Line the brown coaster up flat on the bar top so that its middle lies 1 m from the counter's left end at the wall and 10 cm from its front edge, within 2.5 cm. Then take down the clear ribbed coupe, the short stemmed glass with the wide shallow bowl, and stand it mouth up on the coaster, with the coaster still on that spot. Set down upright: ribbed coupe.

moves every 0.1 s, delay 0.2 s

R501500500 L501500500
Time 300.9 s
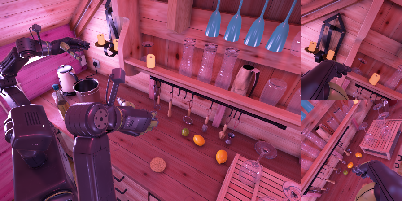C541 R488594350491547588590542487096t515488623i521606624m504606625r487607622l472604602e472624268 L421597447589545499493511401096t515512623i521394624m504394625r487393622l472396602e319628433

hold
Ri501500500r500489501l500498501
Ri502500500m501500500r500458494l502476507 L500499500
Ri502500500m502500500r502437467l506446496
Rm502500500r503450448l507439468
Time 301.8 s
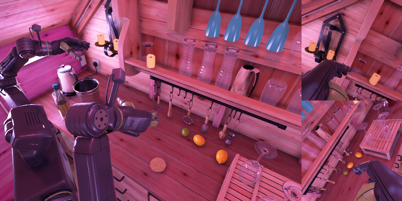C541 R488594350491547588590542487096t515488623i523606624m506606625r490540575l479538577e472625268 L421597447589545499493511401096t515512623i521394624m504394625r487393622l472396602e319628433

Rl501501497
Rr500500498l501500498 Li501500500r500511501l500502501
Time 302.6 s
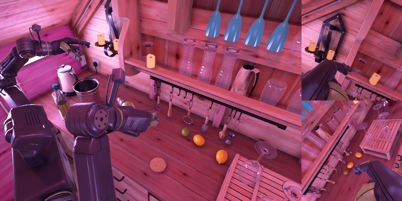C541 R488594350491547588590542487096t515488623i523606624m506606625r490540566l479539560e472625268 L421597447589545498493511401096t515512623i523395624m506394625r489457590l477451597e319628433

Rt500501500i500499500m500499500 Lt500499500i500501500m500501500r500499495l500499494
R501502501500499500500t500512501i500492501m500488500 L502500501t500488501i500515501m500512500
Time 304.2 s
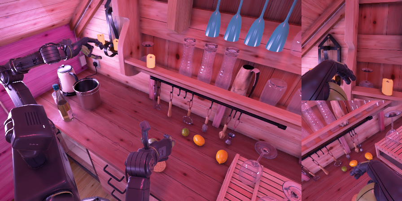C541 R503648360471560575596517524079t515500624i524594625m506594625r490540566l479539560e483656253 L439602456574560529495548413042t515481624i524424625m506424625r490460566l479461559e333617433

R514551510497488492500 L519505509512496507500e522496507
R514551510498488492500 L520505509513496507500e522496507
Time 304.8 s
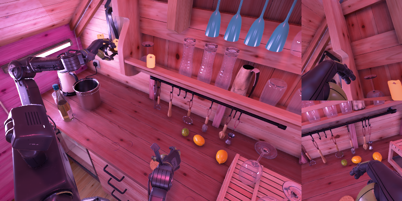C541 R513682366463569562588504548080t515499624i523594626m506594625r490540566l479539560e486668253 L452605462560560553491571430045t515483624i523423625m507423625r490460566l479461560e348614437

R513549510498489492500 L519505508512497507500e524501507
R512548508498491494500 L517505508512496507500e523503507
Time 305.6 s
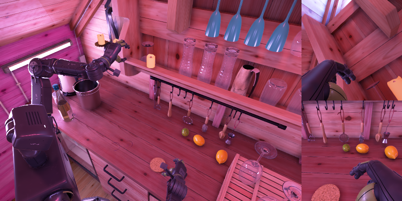C541 R524723372461579548573494569080t515499624i523594626m506594625r490540566l479539560e493680263 L467610470543549576479587456045t515483624i523423625m507423625r490460566l479461560e366616443

hold
R499499500
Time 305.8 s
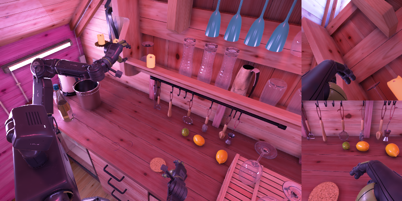C541 R524726373461579548573494569080t515499624i523594626m506594625r490540566l479539560e494681264 L468610470541547578478588458045t515483624i523423625m507423625r490460566l479461560e368617444

hold
hold
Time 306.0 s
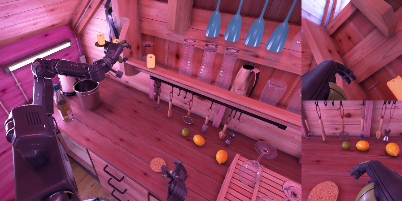C541 R524727373461579548573494568080t515499624i523594626m506594625r490540566l479539560e494682264 L468610470541547578478588458045t515483624i523423625m507423625r490460566l479461560e368617444

hold
L498499500
R498497500 L497498500
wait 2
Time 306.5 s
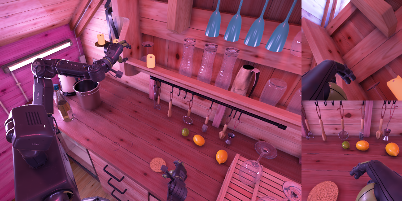C541 R525727373461579548573494568080t515499624i523594626m506594625r490540566l479539560e494682264 L468610470541547578478588458045t515483624i523423625m507423625r490460566l479461560e368617444

hold
R497502502
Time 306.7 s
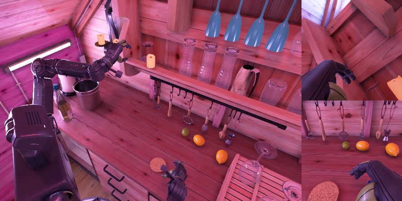C541 R524727373461579548573494568080t515499624i523594626m506594625r490540566l479539560e494681264 L468610470541547578478588458045t515483624i523423625m507423625r490460566l479461560e368617444

R495507505
R490514510
R487519515
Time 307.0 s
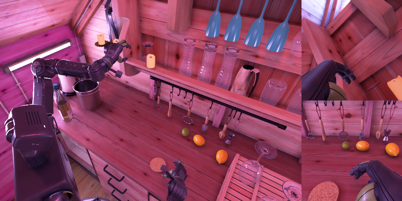C541 R524727373461579548573494568080t515499624i523594626m506594625r490540566l479539560e494681264 L468610470541547578478588458045t515483624i523423625m507423625r490460566l479461560e368617444

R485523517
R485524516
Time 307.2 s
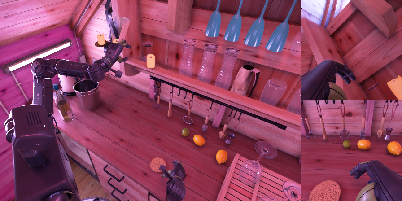C541 R522730375461579548573494568080t515499624i523594626m506594625r490540566l479539560e494682266 L468610470541547578478588458045t515483624i523423625m507423625r490460566l479461560e368617444

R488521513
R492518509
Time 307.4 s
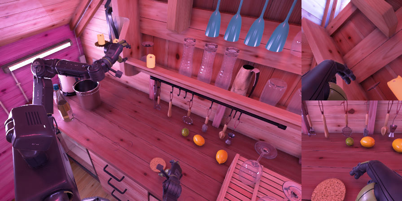C541 R519736379461579548573494569080t515499624i523594626m506594625r490540566l479539560e496684269 L468610470541547578478588458045t515483624i523423625m507423625r490460566l479461560e368617444

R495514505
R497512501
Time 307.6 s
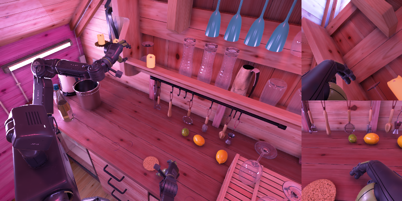C541 R517741382461579548573494569080t515499624i523594626m506594625r490540566l479539560e497685271 L468610470541547578478588458045t515483624i523423625m507423625r490460566l479461560e368617444

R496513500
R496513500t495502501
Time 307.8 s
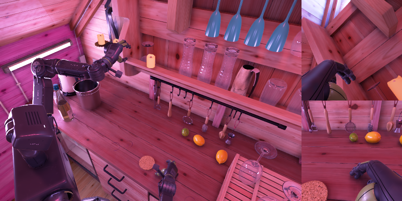C541 R516742383462578549573493568081t517498624i523594626m507593625r490540566l479539560e497686273 L467610470541547578478588458045t515483624i523423625m507423625r490460566l479461560e368617444

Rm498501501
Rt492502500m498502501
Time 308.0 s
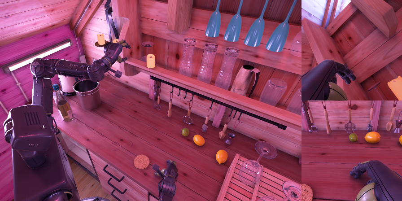C541 R516743383462578550573492568081t520498624i523594626m508594624r490540566l479539560e497686273 L467610470541547578478588458045t515483624i523423625m507423625r490460566l479461560e368617444

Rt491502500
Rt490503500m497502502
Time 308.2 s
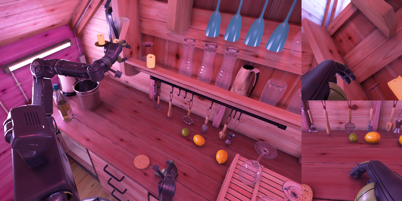C541 R516743383462578550573492568081t520498624i523594626m508593624r490540566l479539560e497686273 L467610470541547578478588458045t515483624i523423625m507423625r490460566l479461560e368617444

R496512500498499500500t489503500
R496509500t489503500
R495505500t488503500m497503502
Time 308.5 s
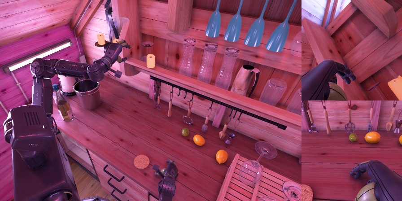C541 R516743383462578550573492568081t519498625i523594626m507594625r490540566l479539560e497686273 L467610470541547578478588458045t515483624i523423625m507423625r490460566l479461560e368617444

R494497500t492502500m498500501
R490490501t497505500i500498500m500496500r500500499l500500499
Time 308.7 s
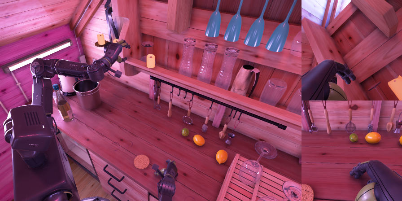C541 R516742383462578549573492568081t518499625i523594626m507595625r490540566l479539560e497686273 L467610470541547578478588458045t515483624i523423625m507423625r490460566l479461560e368617444

R481487502t501511501i500494501m501491499r500500497l501500497
R472488503t504519500i500490501m501489499
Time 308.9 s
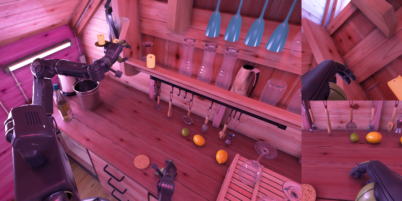C541 R515741384462579548573494568079t512501625i523594626m505596626r490540566l479539560e497685273 L468610470541547578478588458045t515483624i523423625m507423625r490460566l479461560e368617444

R465494504500499500500t502494499i500502499m501503499r500500501l500500501 L496498499
R462499505i500506499l500500502
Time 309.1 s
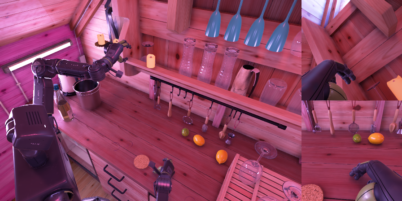C541 R510739384462579548573494569067t514508626i523590626m506590626r490540564l479539558e497684272 L468610470541548578478588458045t515483624i523423625m507423625r490460566l479461560e368617444

R466503505500499500500m500507500
R474507504 L500500500
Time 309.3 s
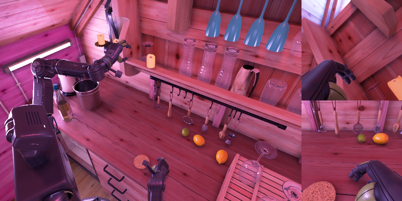C541 R502738385461579548572494569066t515509625i523590626m506590625r490540565l479539559e497685271 L467610470541547578478588458045t515483624i523423625m507423625r490460566l479461560e368617444

R484510502
R492510501e500506502
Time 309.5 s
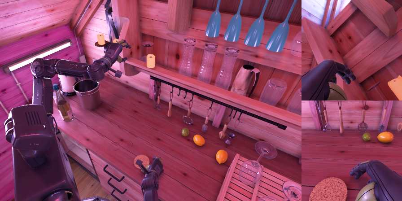C541 R495739386461579547572494569079t515500624i524594625m506594625r490540566l479539559e496688271 L467610470541547578478588458045t515483624i523423625m507423625r490460566l479461560e368617444

R496506500e500503501
R498505499e500502501
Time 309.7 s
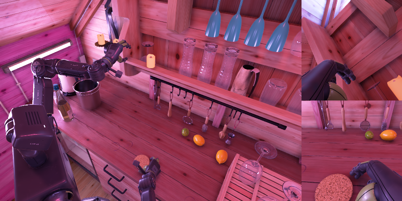C541 R492742387461579547572494569080t515499624i524594625m506594625r490540566l479539560e496690272 L468610470541547578478588458045t515483624i523423625m507423625r490460566l479461560e368617444

hold
Rt498500500
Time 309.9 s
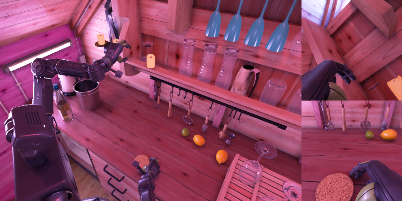C541 R492742387461579548572493569080t516499624i524594625m506595625r490540566l479539560e496691272 L468610470541547578478588458045t515483624i523423625m507423625r490460566l479461560e368617444

Rt497500500
hold
hold
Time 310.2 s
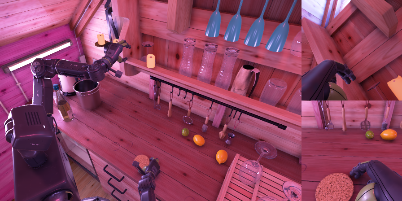C541 R492742387461579548572493569080t517499624i524594625m507595625r490540566l479539560e496691272 L467610470541547578478588458045t515483624i523423625m507423625r490460566l479461560e368617444

R497504501t496500500 L499500501501500500500e501504504
R495503502 L500500504501501500500e502507508
R491502505m499499501 L502502508501502499500e501509510
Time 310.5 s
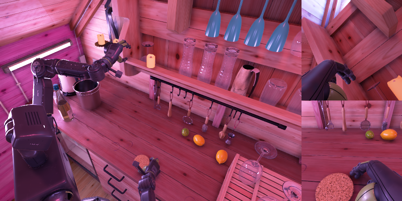C541 R492742387461579548572493569080t517499624i524594625m507595625r490540566l479539560e496690272 L468610470541547578478588458045t515483624i523423625m507423625r490460566l479461560e368617444

R486501508t496500500 L504503512502503498500e501511512
R480501512 L506505516503503498500
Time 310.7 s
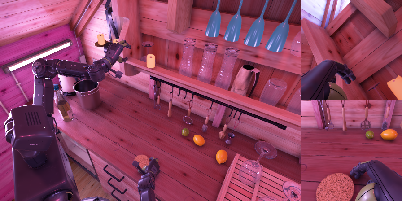C541 R492742387461579548572494569080t516499624i524594625m506595625r490540566l479539560e496691273 L468610471542547578477588459045t515483624i523423625m507423625r490460566l479461560e369618446

R474501514 L506506519504504497500
R470501516t498501500 L507507520504505497500
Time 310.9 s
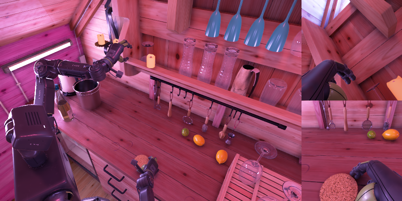C541 R489742389461579547572494570081t514499624i524594625m506595626r490540566l479539560e497692274 L469611473544545578478589461045t515483624i523423625m507423625r490460566l479461560e369621448

R469501516t500501500 L508507521504505497500
R473502514t501505501i500497501m500498500r500500499l500500499 L509506522504505497500
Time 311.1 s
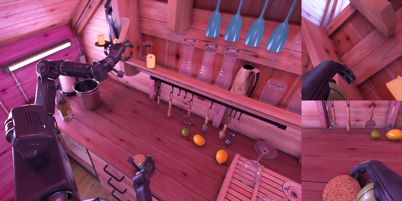C541 R484742392461579547572494570081t514499624i524594625m506594626r490540566l479539560e497695277 L471613477547542578478591464045t515483624i523423625m507423625r490460566l479461560e369623451

R479501511t502510501i500495501m500495500r500500497l500500497 L509506522504505496500
R486501506t501507500i500497500m500497499l501500497 L508506521505505496500
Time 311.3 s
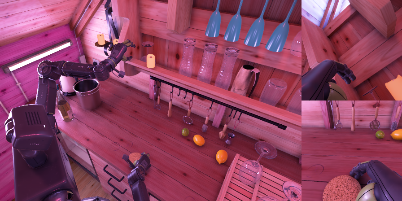C541 R478742396461579547572494570080t514499624i524594625m506594626r490540566l479539560e497698282 L473614482551539577479592467045t515483624i523423625m507423625r490460566l479461560e368626453

R493499502t500504500r500500497 L509507521505505497500
R498492497t499503500i500499500m500496500r500500497l501501498 L509507521504505497500
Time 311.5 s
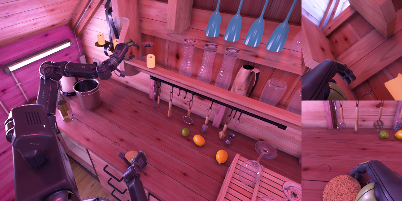C541 R473742398461579547572494569076t515502625i523592626m506594626r490540565l479539558e497701285 L476616487555535576480594471045t515483624i523423625m507423625r490460566l479461560e369629456

R502484492m500495500l500500498 L509506520504505497500
R505474484t500495499i500504499m500502500r500500502l500500502 L508506519505505497500
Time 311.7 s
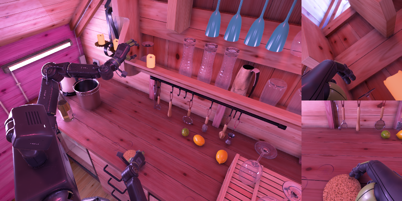C541 R472742399461579547572494569074t515503625i523590626m506594625r490540563l479539557e497702286 L478617492558531575482595475045t515483624i523423625m507423625r490460566l479461560e369632458

R506467477i500505499r500499503l500499503e501473476 L508506518504505497500
R506464473r500500502e499469471 L506504514503504498500
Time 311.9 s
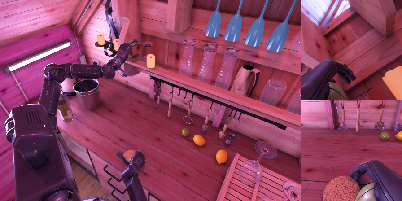C541 R472739398461579547572494569070t515505625i523590626m506590625r490540561l479539555e498700285 L481619497562528574483596478045t515483624i523423625m506423625r490460566l479461560e370635460

R505465473t500498500r500500502l500500502 L505502510503503498500
R503474479 L503502507e504503501
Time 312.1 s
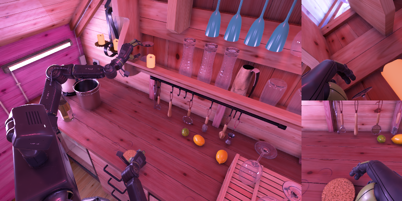C541 R474732393461579548572494569076t515502624i523593625m506593625r491540563l479539557e498694279 L483621501565524572484597482045t515483624i523423625m506423625r490460566l479461560e371638462

R502484487 L501501504501501499500e502500500
R500492494r499501501 L500499501
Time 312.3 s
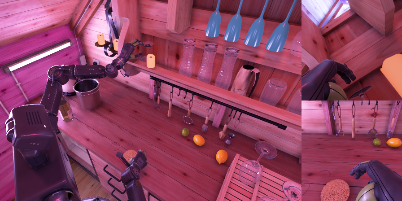C541 R475724387461579547572494569079t515500624i523594625m506594625r491540564l479538558e497688273 L484621504567522571485598484045t515483624i523423625m506423625r490460566l479461560e371640462

hold
Rr500500501
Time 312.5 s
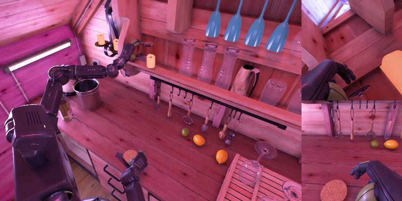C541 R475721384461579547572494569080t515499624i523594625m506594625r491540565l479539559e496685269 L484622505568521571485598485045t515483624i523423625m507423625r490460566l479461560e372640462

hold
hold
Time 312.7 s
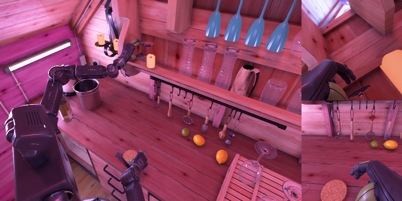C541 R475720384461579547572494569080t515499624i523594625m506594625r490540566l479539559e496685269 L485622505568521571486598485045t515483624i523423625m506423625r490460566l479461560e372640462

hold
R500499499 L499498498
L500498498
L500498498
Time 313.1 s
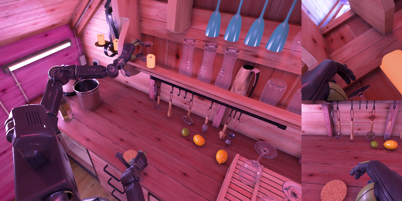C541 R475720384461579547572494570080t515499624i523594625m506594625r490540566l479539559e496685269 L485622505568521571486598485045t515483624i523423625m506423625r490460566l479461560e372640462

hold
hold
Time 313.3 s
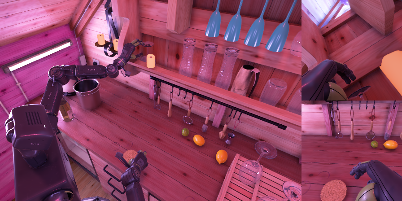C541 R475720384461579547572494570080t515499624i523594625m506594625r490540566l479539559e496685269 L485622505568521570486598485045t515483624i523423625m506423625r490460566l479461560e372640462

L501499501t500495500i500505500m500504500
L504499503
L509498508i500505500m500504500
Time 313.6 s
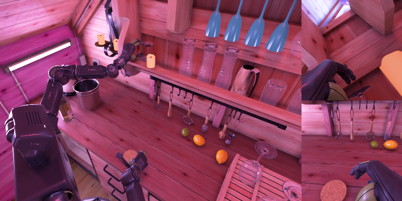C541 R476720384461579547572494570080t515499624i523594625m506594625r490540566l479539559e496685269 L485622505568521571486598485045t515483624i523423625m507423625r490460566l479461560e372640462

L513498512t500496500i500505500m500504500
L515498514i500505500m500504500
